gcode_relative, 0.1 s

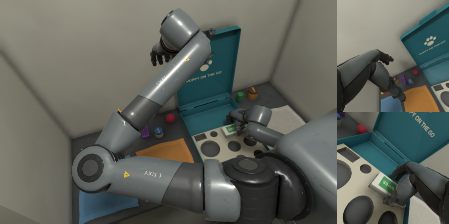R 446 -106 71, 0 0 -100, 99 -13 0, 64, tips 17 6 124, 27 87 125, 6 87 125, -16 87 121. L 525 159 481, 0 0 -100, -100 0 0, 96, tips 17 13 122, 29 -106 123, 6 -107 125, -18 -107 121. Base. Camera 6 382 930, 61 -23 -76, -44 -89 -9

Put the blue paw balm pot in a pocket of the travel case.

T1 G91 G1 X0.8 Y-1.1 Z13.5 A0.0 B0.0 C0.0 S64.7
